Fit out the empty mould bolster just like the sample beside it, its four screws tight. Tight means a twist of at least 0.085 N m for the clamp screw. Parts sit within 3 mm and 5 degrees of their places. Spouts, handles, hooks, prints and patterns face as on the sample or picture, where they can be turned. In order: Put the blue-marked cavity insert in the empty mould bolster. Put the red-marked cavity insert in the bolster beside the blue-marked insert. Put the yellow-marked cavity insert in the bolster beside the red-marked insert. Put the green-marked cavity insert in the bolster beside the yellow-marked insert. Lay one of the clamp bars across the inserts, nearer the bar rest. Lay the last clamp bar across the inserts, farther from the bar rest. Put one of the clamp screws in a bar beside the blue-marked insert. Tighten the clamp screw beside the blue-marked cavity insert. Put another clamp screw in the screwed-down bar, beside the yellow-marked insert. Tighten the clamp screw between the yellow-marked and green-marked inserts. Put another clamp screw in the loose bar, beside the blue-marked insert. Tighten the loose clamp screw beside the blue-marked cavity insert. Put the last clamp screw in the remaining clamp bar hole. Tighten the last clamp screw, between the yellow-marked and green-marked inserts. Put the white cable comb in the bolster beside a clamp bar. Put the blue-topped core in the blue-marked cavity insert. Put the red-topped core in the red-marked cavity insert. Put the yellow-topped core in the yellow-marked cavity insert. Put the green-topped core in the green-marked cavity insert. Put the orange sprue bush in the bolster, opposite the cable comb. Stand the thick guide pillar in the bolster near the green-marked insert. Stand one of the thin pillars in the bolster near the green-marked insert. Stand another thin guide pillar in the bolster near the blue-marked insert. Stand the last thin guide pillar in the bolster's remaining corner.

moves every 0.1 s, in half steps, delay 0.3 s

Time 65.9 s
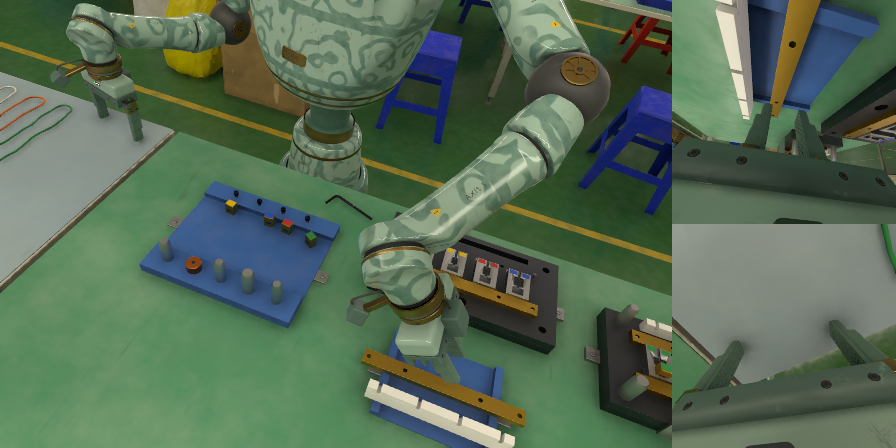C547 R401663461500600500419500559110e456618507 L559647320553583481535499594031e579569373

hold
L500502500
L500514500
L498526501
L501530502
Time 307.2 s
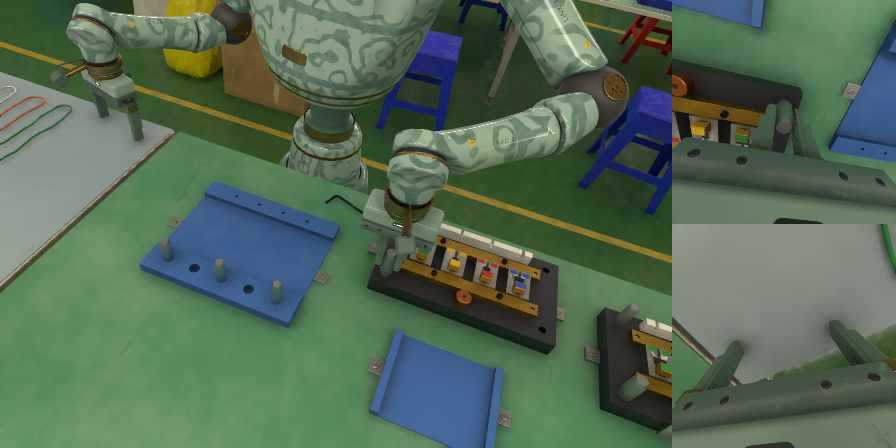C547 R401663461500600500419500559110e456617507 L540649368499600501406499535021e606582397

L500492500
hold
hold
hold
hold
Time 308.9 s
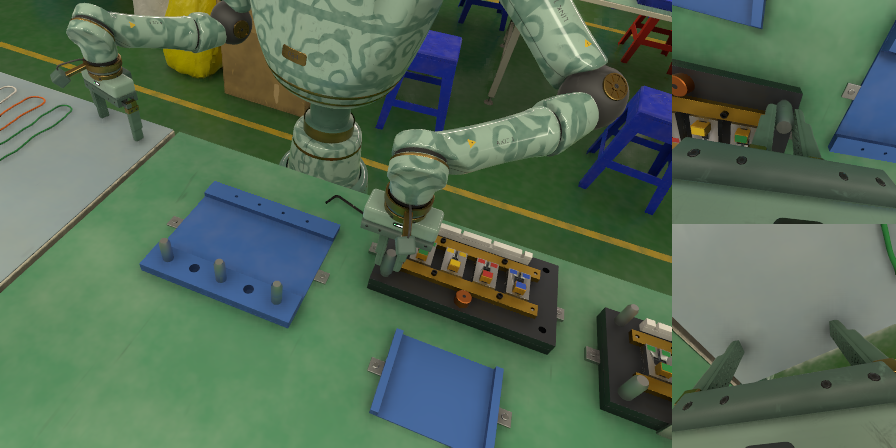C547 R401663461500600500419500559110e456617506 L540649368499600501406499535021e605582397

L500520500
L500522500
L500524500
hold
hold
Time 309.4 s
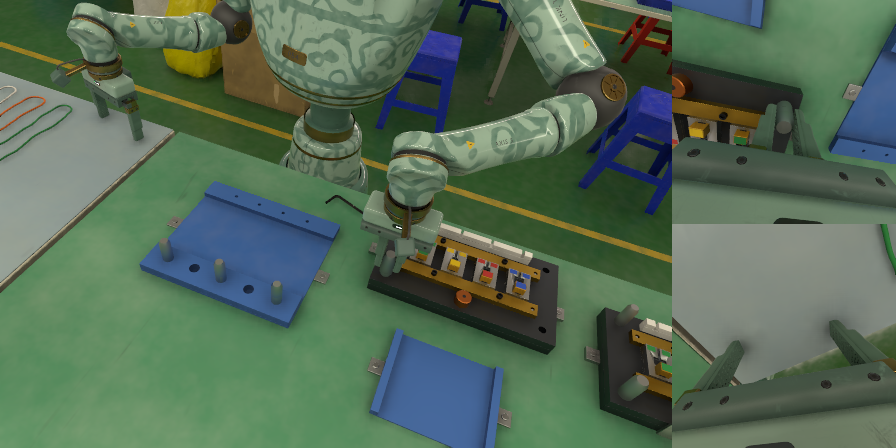C547 R401663461500600500419500559110e456617506 L540650368499600501406499535021e605583397

L500512500
L500506500e501508507
hold
hold
hold
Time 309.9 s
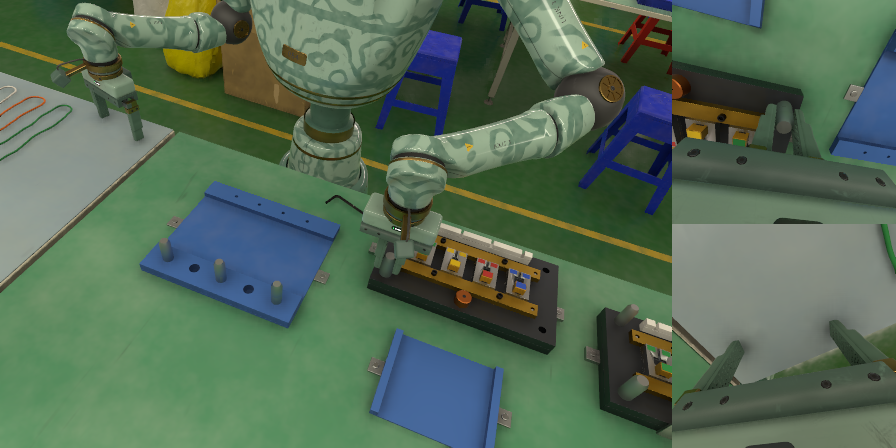C547 R401663461500600500420500559110e456617507 L540651368499600501406499535021e605583398

L498510501
L498516501
L500522500
L500526500
hold
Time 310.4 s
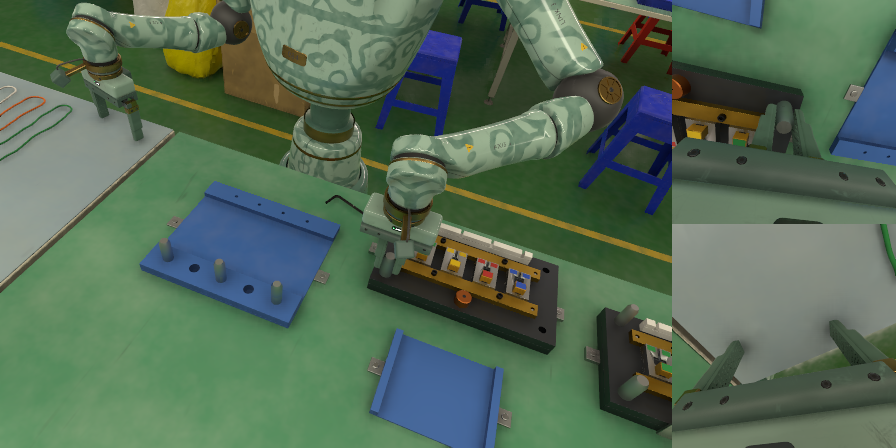C547 R401663461500600500419500559110e456617507 L540651368499600501406499535021e605584398

hold
L501512502
L501504502
L500502503
hold
hold
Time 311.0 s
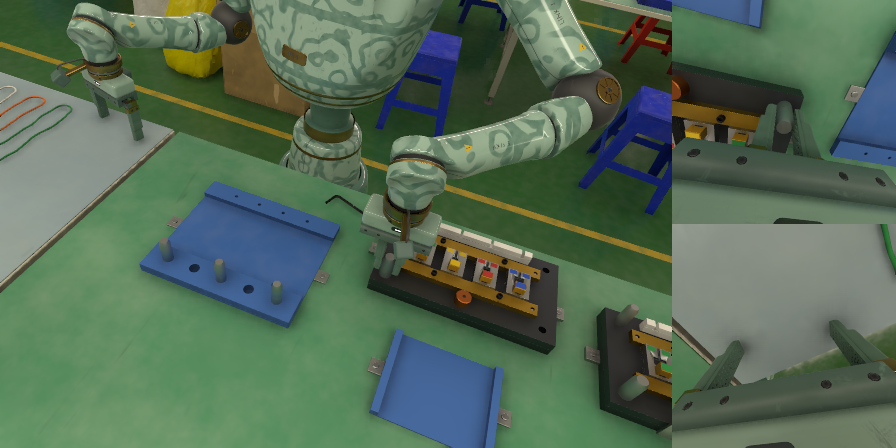C547 R401663461500600500420500559110e456617507 L540652368499600501406499535021e605584398

hold
L500498500500500500500
hold
hold
hold
L500500500500500500513
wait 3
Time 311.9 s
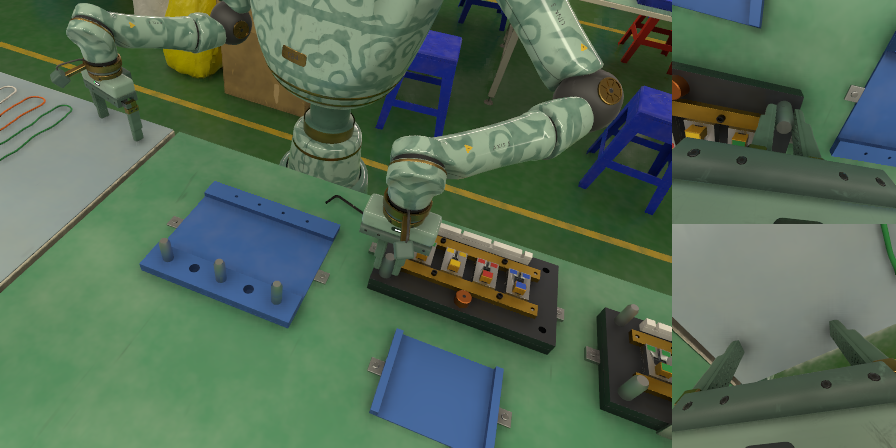C547 R401663461500600500419500559110e456617507 L540652368499600500406499535030e605584398

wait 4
L501496502
L500482503
L498468501
L500462500501500502500
L500454500
L499440498
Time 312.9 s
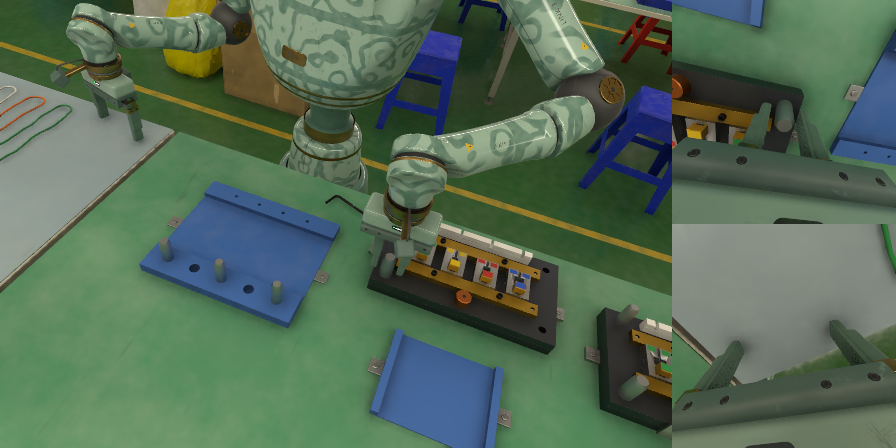C547 R401663461500600500419500559110e456617507 L540649368499600501406499535034e606582397

L479436494
L438452482
L402474467
L383488460e381554461
L383496463e376546468
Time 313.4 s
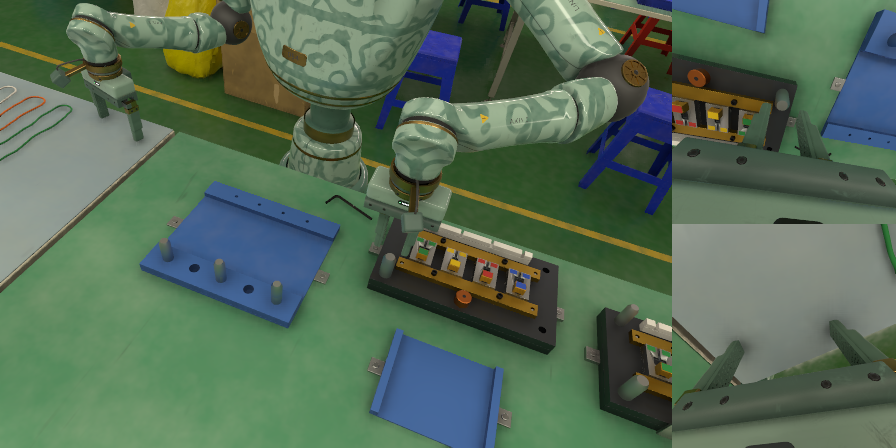C547 R401663461500600500419500559110e456617507 L537635367499600501406498535034e603578391

L389504465
L399512467497500500500
L417522473
L441530482
L465532490
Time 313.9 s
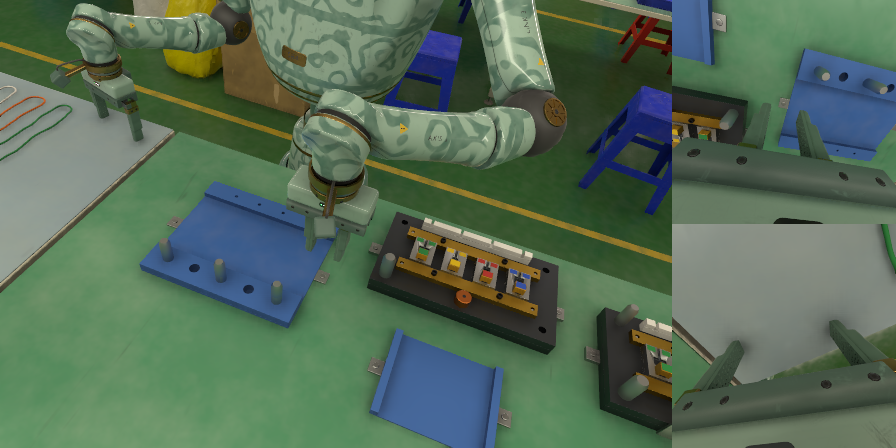C547 R401663461500600500419500559110e456617507 L507633357499600501407499536034e571588382

L485528494
L499520498
L501510502
hold
L500502500
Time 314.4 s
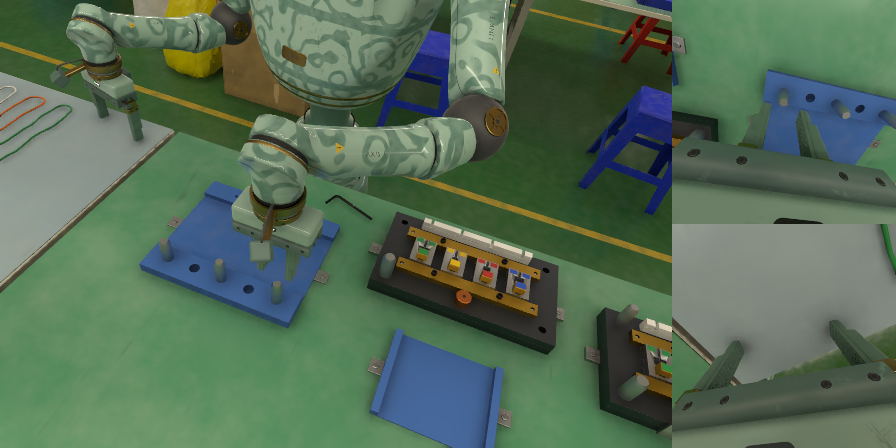C547 R401663461500600500419500559110e456617507 L495640353499600501407499536034e561591384

hold
hold
hold
L501518502500500500497
L501538502
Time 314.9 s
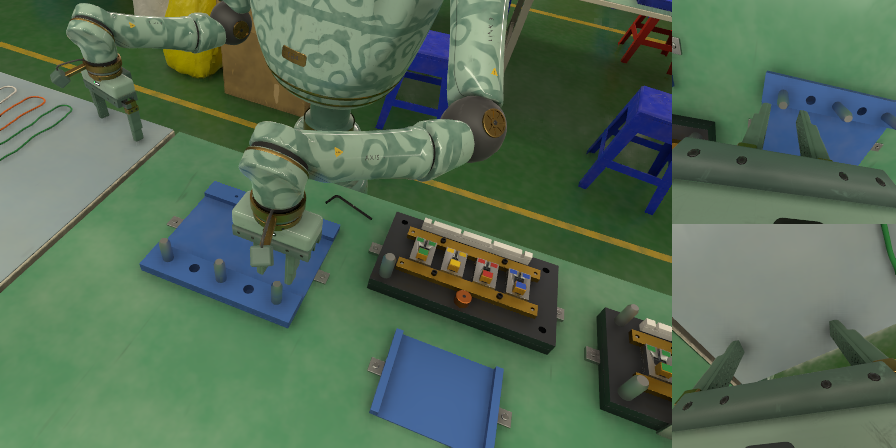C547 R401663461500600500419500559110e456617507 L495641353499600500407499536034e561591384

L501552502
L500552500
L500540500
L501524502
L501510502
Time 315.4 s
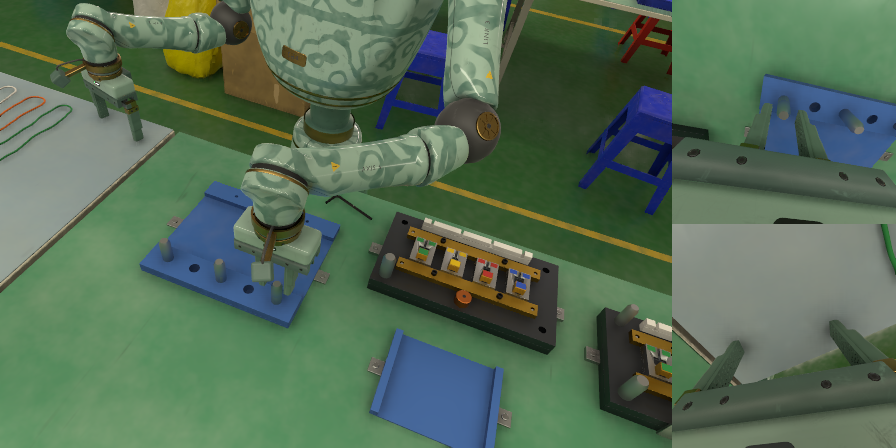C547 R401663461500600500419500559110e456617507 L495651353499600501407499536031e559594387

hold
hold
L500500500500500500469
hold
hold
hold
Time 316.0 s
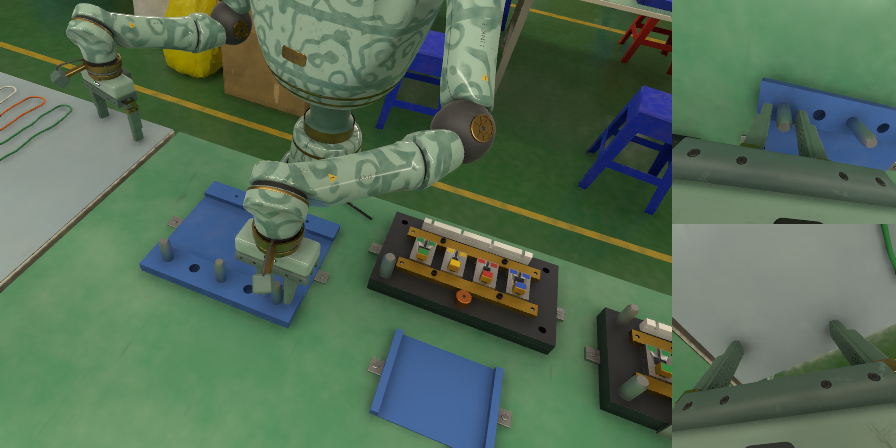C547 R401663461500600500419500559110e456617507 L495655353499600500407499536031e559595388

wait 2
L500482500
L501464502
L504446505
L512434511e519488489
L540444532
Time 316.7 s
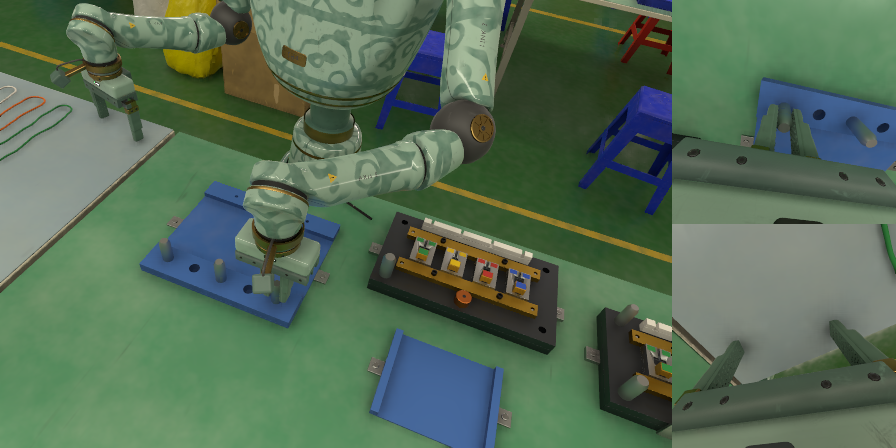C547 R401663461500600500419500559110e456617507 L495652353499600500407499536017e560594387

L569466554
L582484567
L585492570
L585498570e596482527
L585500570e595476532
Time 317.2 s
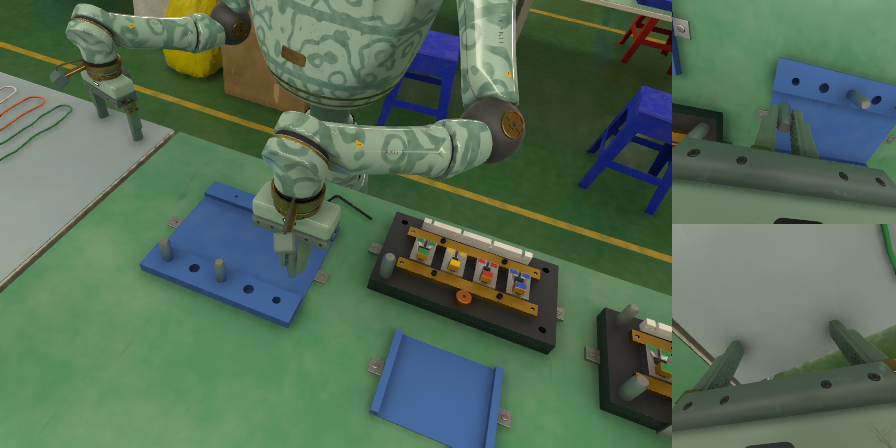C547 R400663461500600500419500559110e456618507 L505640361499600499407499536017e577591387

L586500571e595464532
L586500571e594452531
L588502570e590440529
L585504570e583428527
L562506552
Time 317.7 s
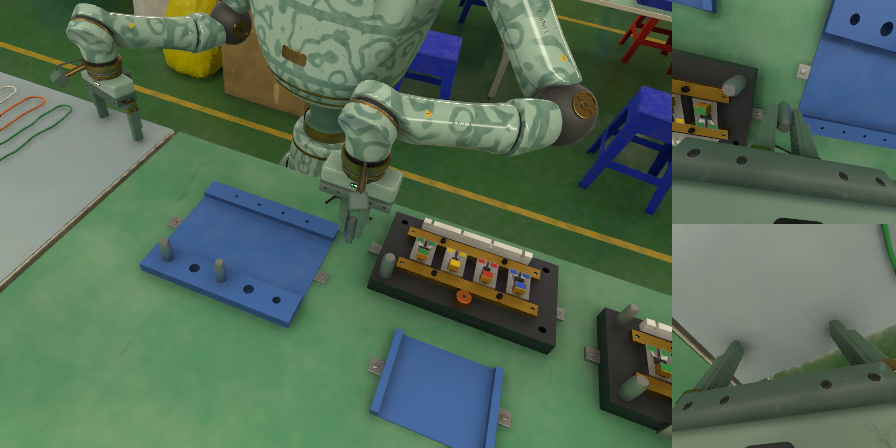C547 R401663461500600500419500559110e456617506 L528639380499600500406499535015e602583395

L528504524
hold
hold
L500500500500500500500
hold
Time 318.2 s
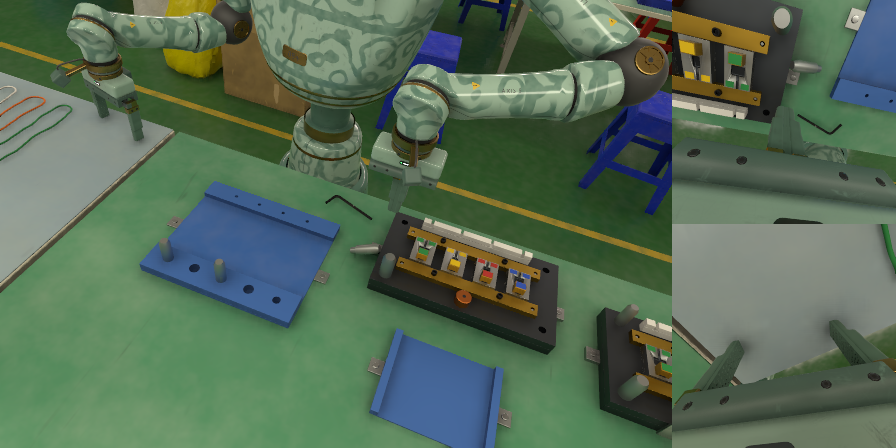C547 R401663461500600500419500559110e456617506 L543640392499600500406499535000e614572399

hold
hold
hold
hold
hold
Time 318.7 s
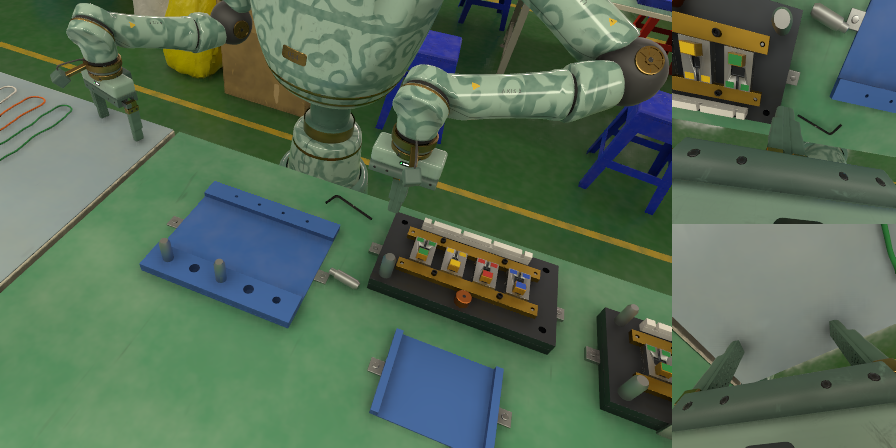C547 R401663461500600500419500559110e456617506 L543640392499600500406499535000e614572399

L495486491500502500532
L488476479498510501500
L479478463498536507500
L473486452498564510500
L469492445498586513500
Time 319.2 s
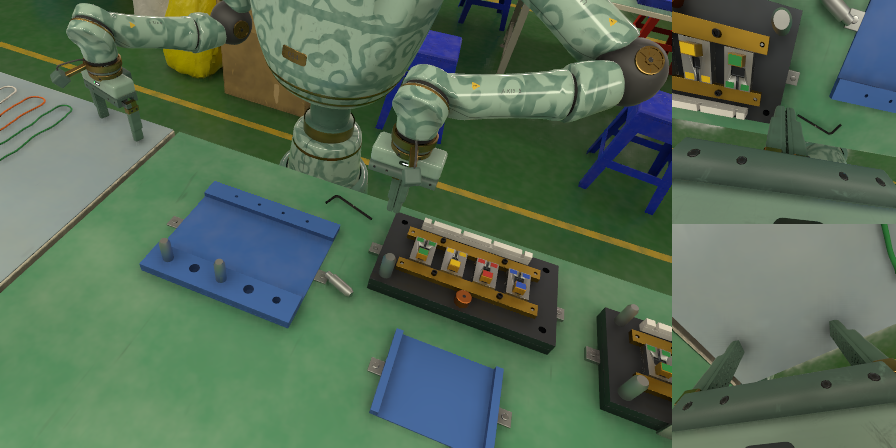C547 R401663461500600500419500559110e456617506 L542638390499600500407499537030e614571397

L466496445497596515500e483518496
L466500445496600517500e479526497
L466502445494600515500e472530492
L469510445494600515500e465534490
L470518449494600515500e458538491
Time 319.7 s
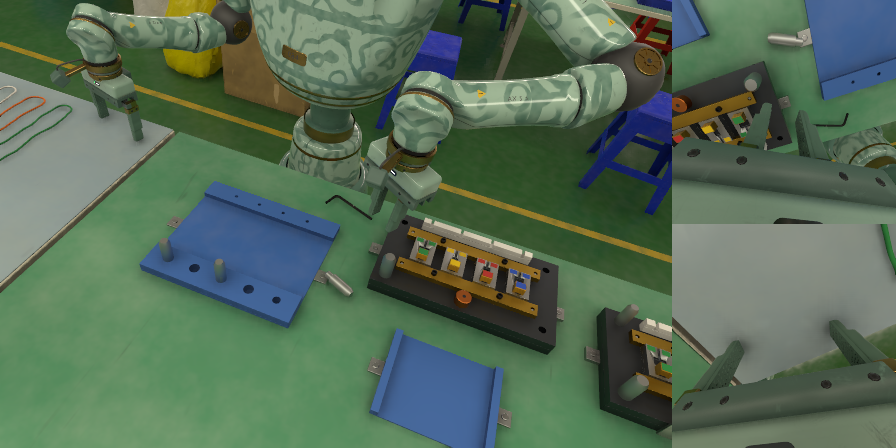C547 R401663461500600500419500559110e456617506 L534636377488599503453492588032e610574395

L475528458494596515500e455540493
L481534469496586514500e456538495
L488542479496570511500
L493546485496552508500
L496540493498530504500
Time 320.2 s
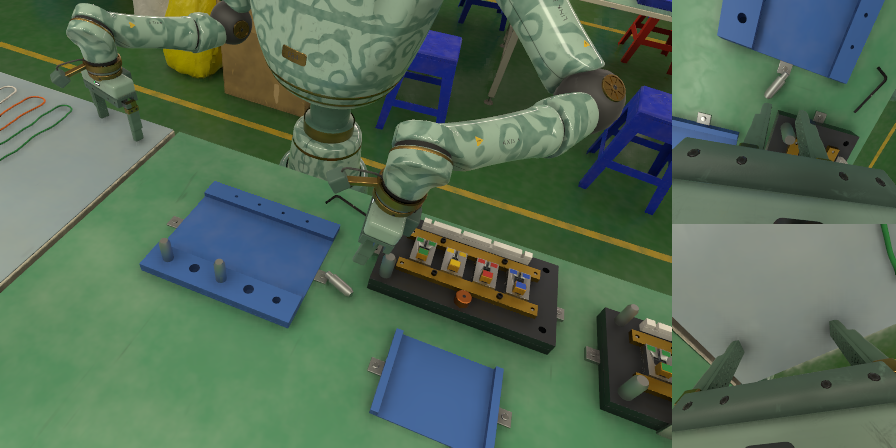C547 R401663461500600500419500559110e456617506 L526641363480597514542495591032e598584393

L500530497
L500520500497502500500
L500510500
L500504500
hold
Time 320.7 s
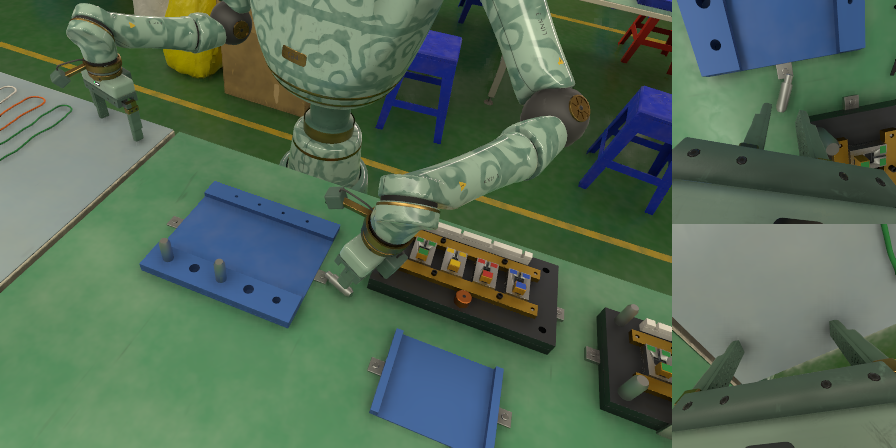C547 R401663461500600500419500559110e456617507 L525651360480596519569499573032e593590394

hold
hold
L497514503
L492530506
L489538509500502500500
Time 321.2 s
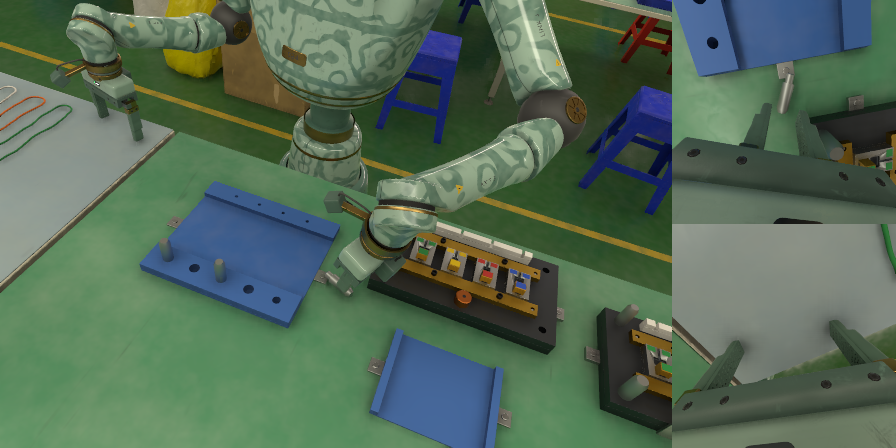C547 R401663461500600500419500559110e456617507 L524652360481596518569500573032e593590394

L492536509
L495526507500502500500
L498516504
L498508501
hold
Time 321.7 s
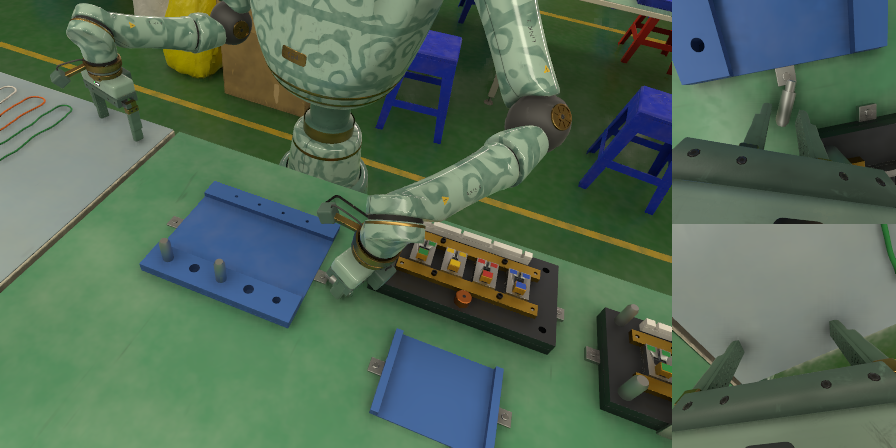C547 R401663461500600500419500559110e456617507 L522661362481596519570500572032e589594396

hold
hold
L500498500500500500468
hold
hold
hold
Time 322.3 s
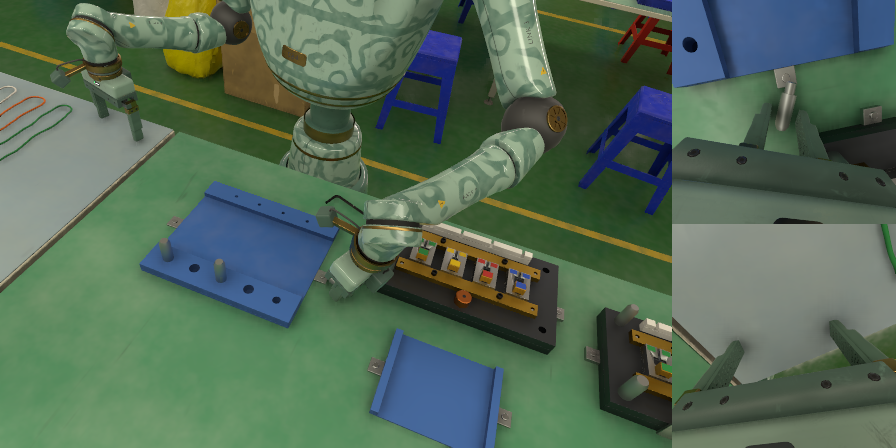C547 R401663461500600500419500559110e456617507 L522662362481596519570500572031e589595396

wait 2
L500480500
L500460500494502500500
L499456498485508497500
L499464498475514495500e515492503
L496474501471518493500
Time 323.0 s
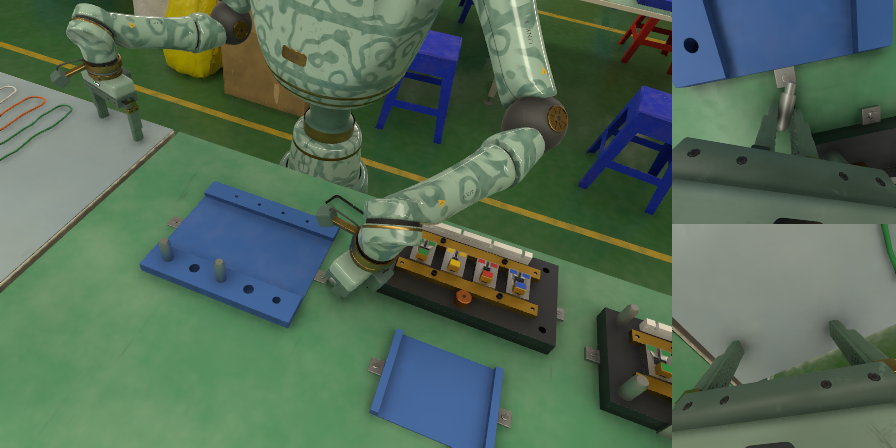C547 R401663461500600500419500559110e456617507 L522659362481596518570500572017e590593395

L494482502468518493500
L492488506468518493500
L489488509468518493500
L488490510468518493500
L488494510468518493500
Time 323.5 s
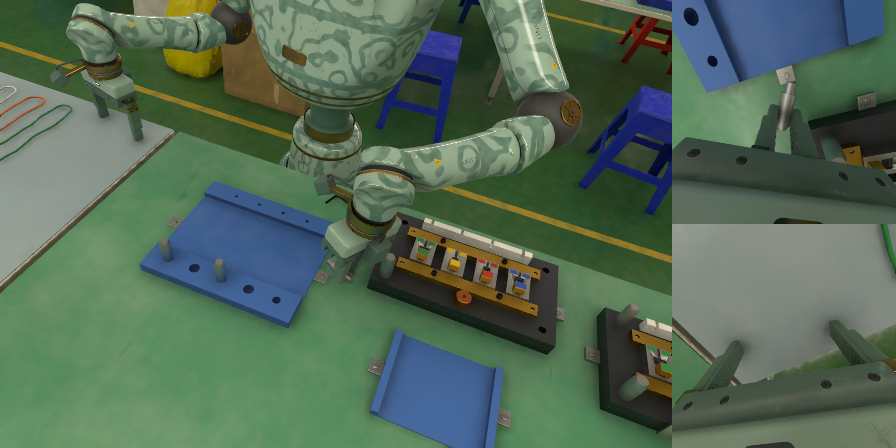C547 R401663461500600500419500559110e456617506 L521652362487599496580513559017e594592397

L486494509468518493500
L486494509468518493500
L488494510468518493500
L486494512468518493500
L485494510468518493500
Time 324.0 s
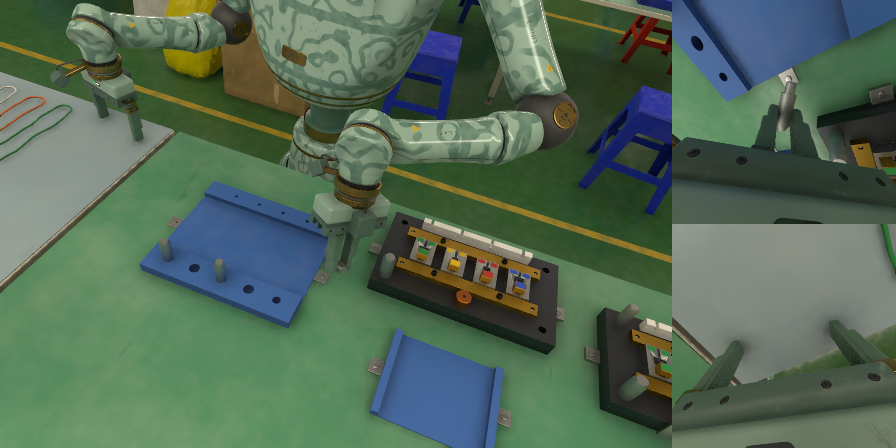C547 R401663461500600500419500559110e456617506 L518649365491594468589522539017e594595400

L485496510468518493500
L486496512468518493500
L486494512469518495500
L485492513469518495500
L485494513468518493500
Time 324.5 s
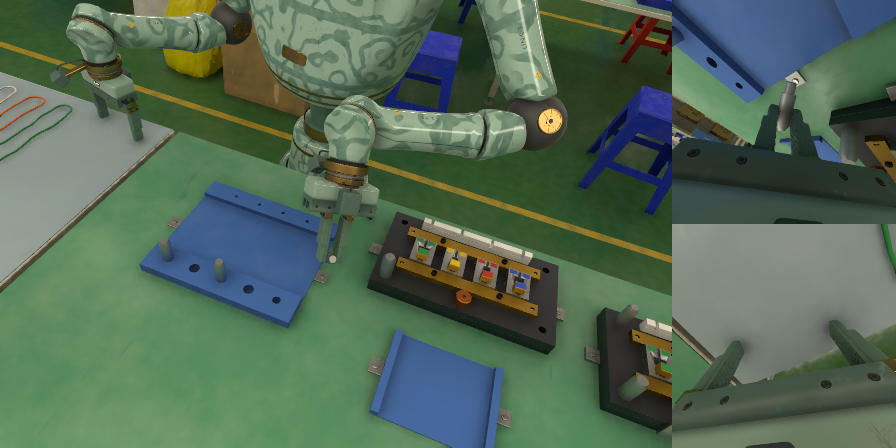C547 R401663461500600500419500559110e456617506 L514649367489581443596524516017e592599404

L486494512466518494500
L485494513466518494500
L485494513468518493500
L485494513468518493500
L483494514468518493500
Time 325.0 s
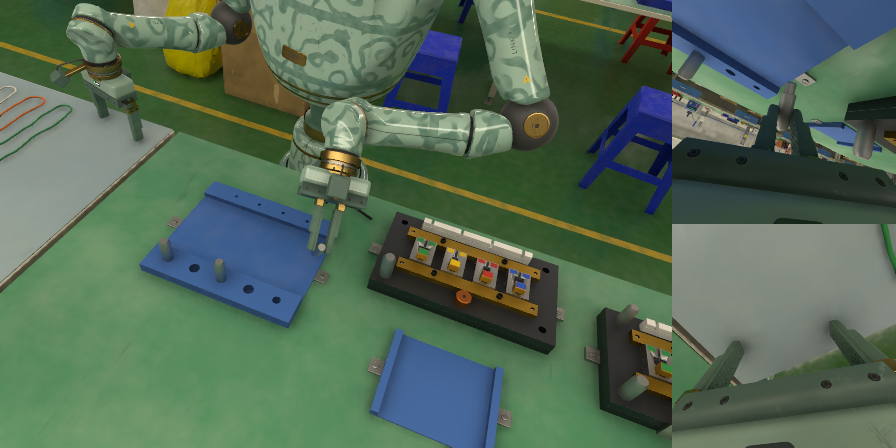C547 R401663461500600500419500559110e456617506 L510647371482561423598520493017e591601407

L483494514468518493500
L482498515468518493500
L481502518469516495500
L481512521479512497500
L484522519489506496500
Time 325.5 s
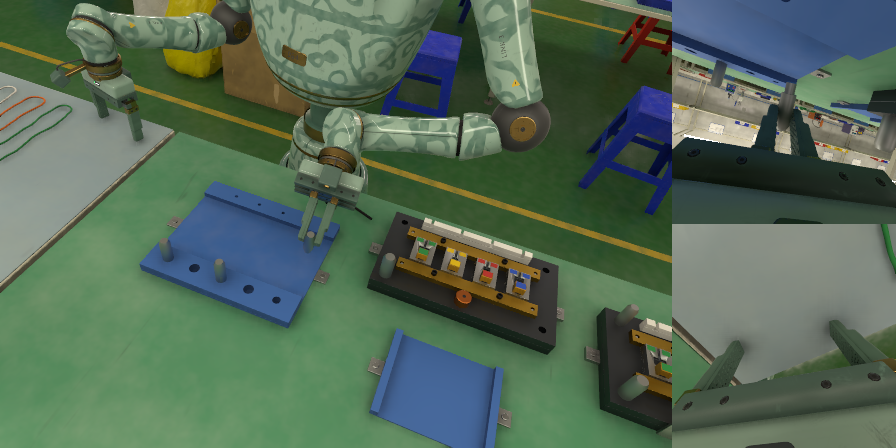C547 R401663461500600500419500559110e456617506 L506646374471538412596508472017e589603408

L492520509496502498500
L498512504
L501506502
hold
hold
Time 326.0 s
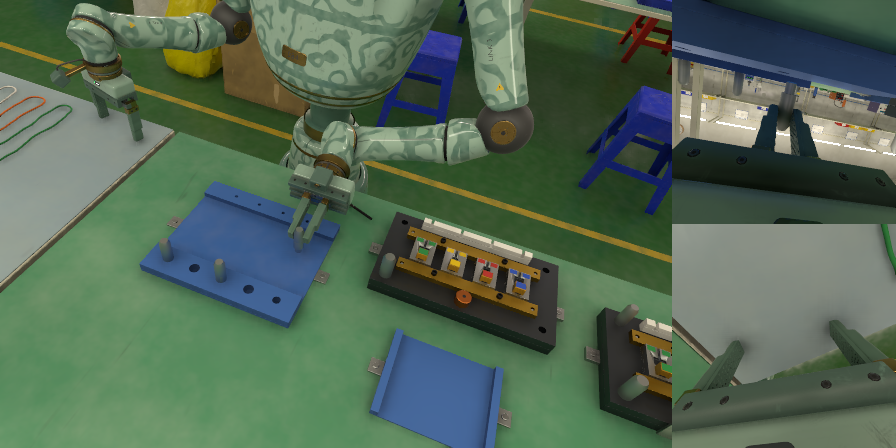C547 R400663461500600500419500559110e456617506 L502650378466526410594501465017e585606410

hold
hold
L500502500
L499504498
hold
L500502500
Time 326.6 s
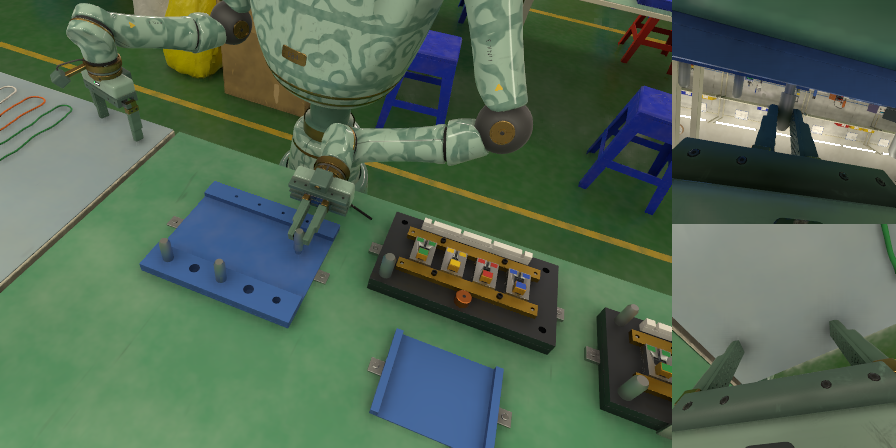C547 R401663461500600500419500559110e456617506 L502651378466526410594501465017e585606411

L501504502
L501504502
L500504500
L500504500
L500504500
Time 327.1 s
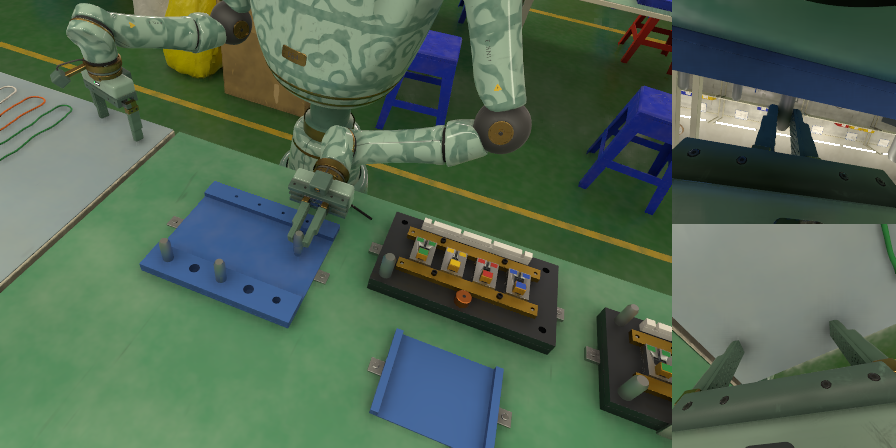C547 R401663461500600500419500559110e456617506 L502652378466526410594501465017e584606411

hold
hold
L500502500502500499510
L500500500
hold
hold
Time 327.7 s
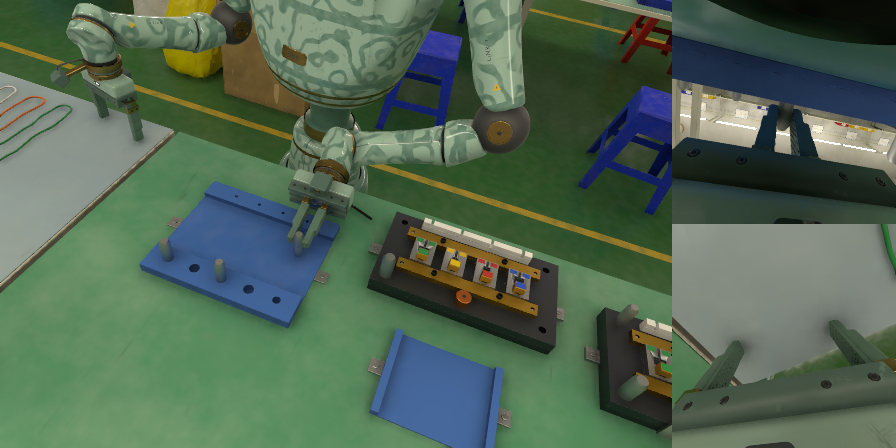C547 R401663461500600500419500559110e456617506 L502652378466526410594501465017e584606411

hold
hold
hold
hold
hold
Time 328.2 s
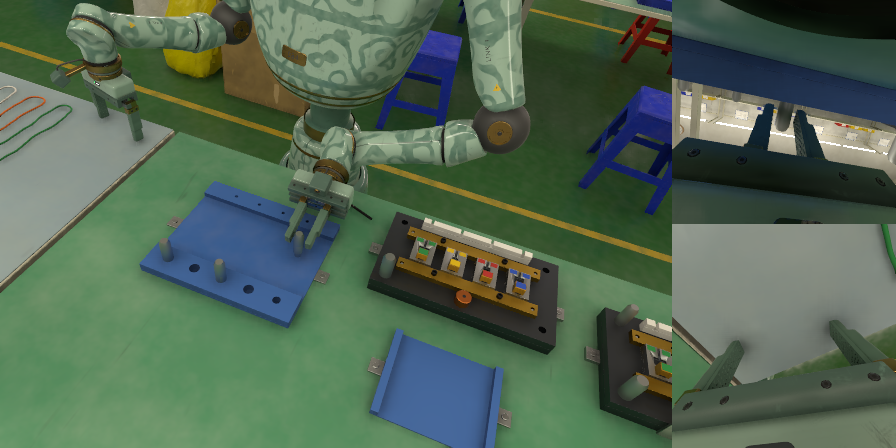C547 R401663461500600500419500559110e456617506 L502652378466526410594501465027e584606411

L506496513
L512492529
L515488540
L515488540
L513490531
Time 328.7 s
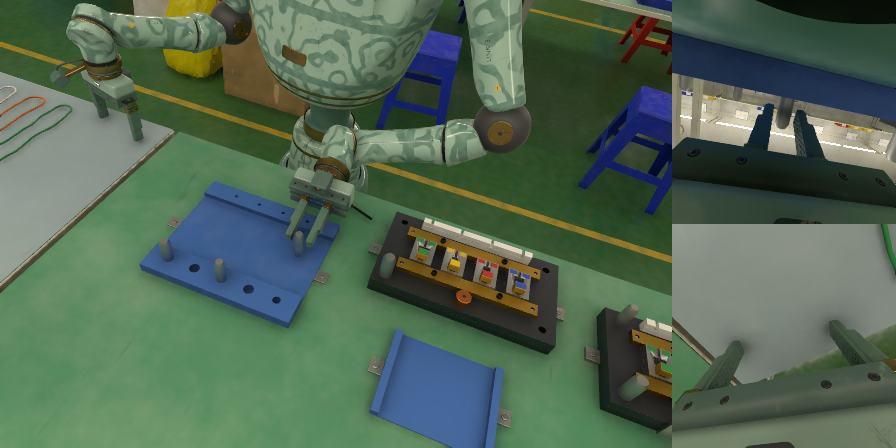C547 R400663461500600500419500559110e456617506 L503651381466526410594501465027e585606412

L508492522
L505496512
hold
hold
hold
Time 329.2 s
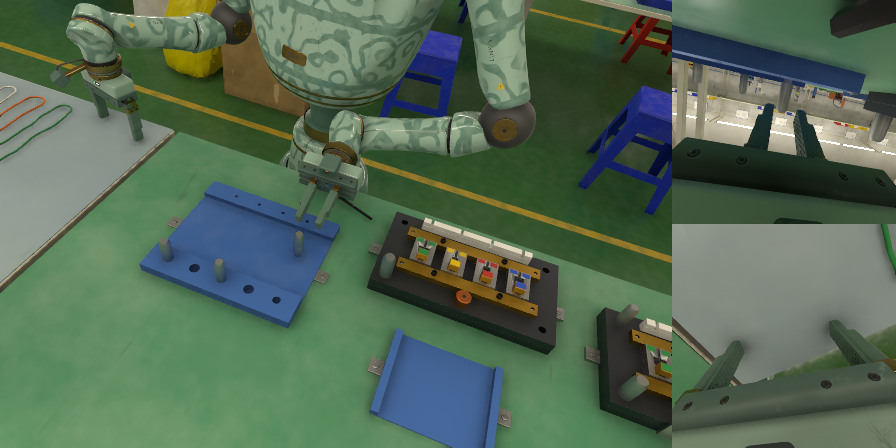C547 R401663461500600500419500559110e456617506 L506649388466526410594501465027e588607416

hold
L500500500
L500502500
hold
hold
hold
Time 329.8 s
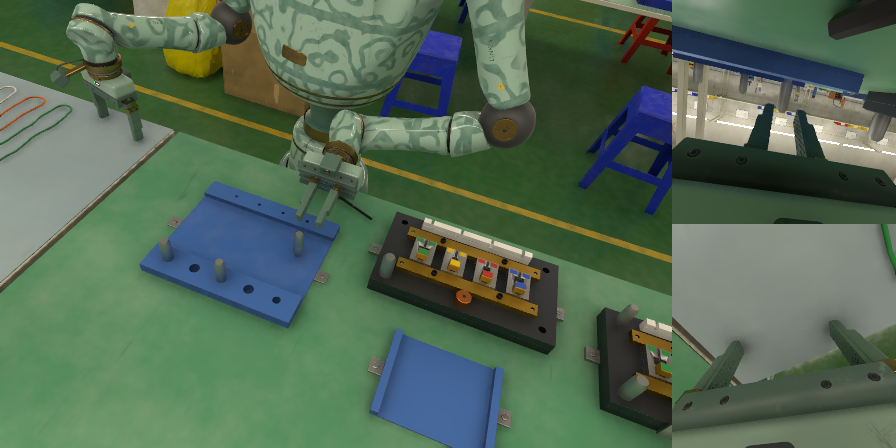C547 R401663461500600500419500559110e456617506 L506649388466526410594501465027e588607416

L500496503506502495505
L500492503512506490500
L500490500518508487500e511482473
L500490500521508485500
L498492501524510482500
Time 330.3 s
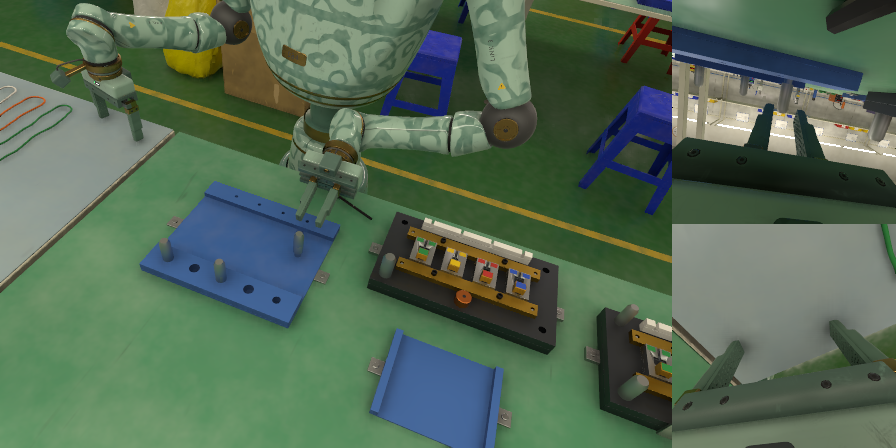C547 R401663461500600500419500559110e456617506 L506649389465532412593499463027e589606415

L498490501527512480500
L500490503530512477500
L500490503530512477500
L500488503533514477500
L501488502535514476500
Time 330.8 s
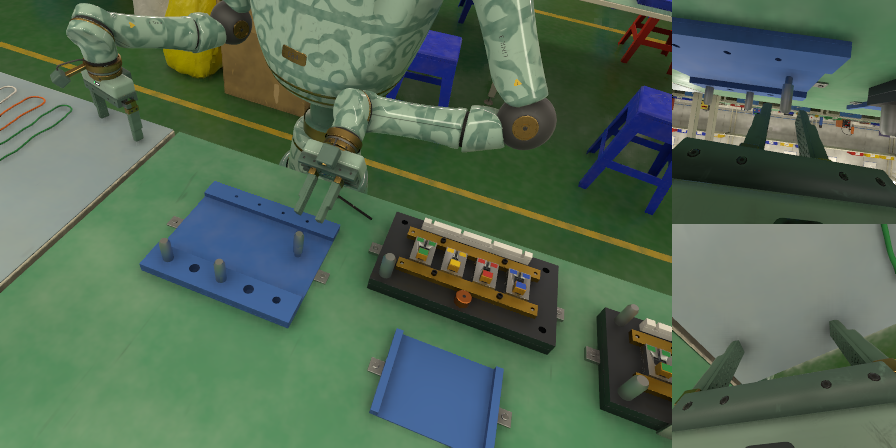C547 R401663461500600500419500559110e456617506 L506646389465557426588493453032e592600407

L501488502536514475500
L501488502536514475500
L501488502535514476500e478480461
L500488500535512476500e472480461
L502490499536504478500
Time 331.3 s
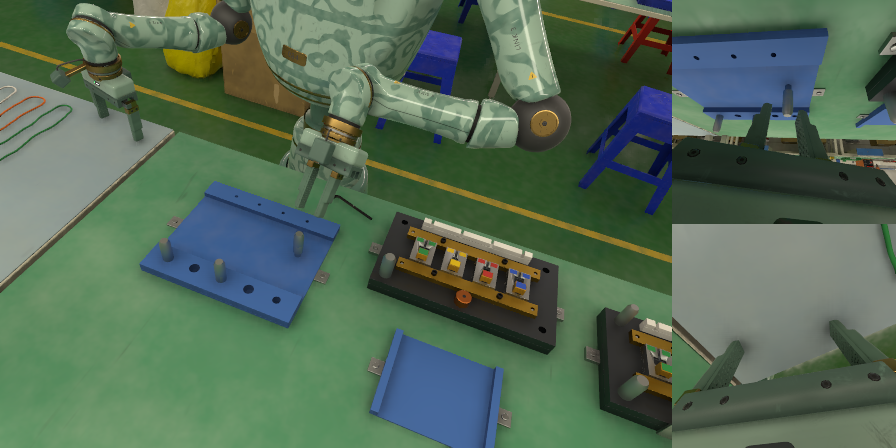C547 R401663461500600500419500559110e456617506 L506643389473584453579491439032e591595398

L502488499534494482500
L500488497532480486500
L500488497532466489500
L499490496528456490500
L499490493524448491500
